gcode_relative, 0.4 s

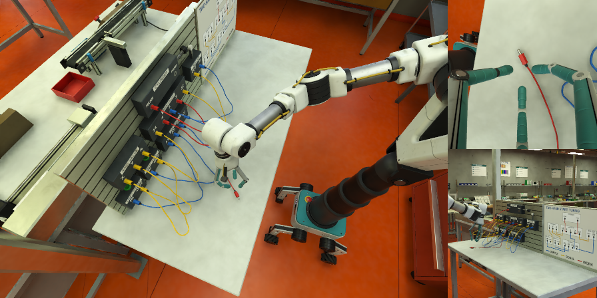R 535 195 77, -25 8 -97, 93 -26 -26, 36, tips 0 -25 200, 21 12 200, -22 12 199. Base. Camera 491 507 899, 14 -47 -87, -95 -31 2

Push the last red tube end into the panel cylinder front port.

G91 G1 X1.6 Y6.3 Z0.2 A1.1 B3.0 C-12.7 S36.1
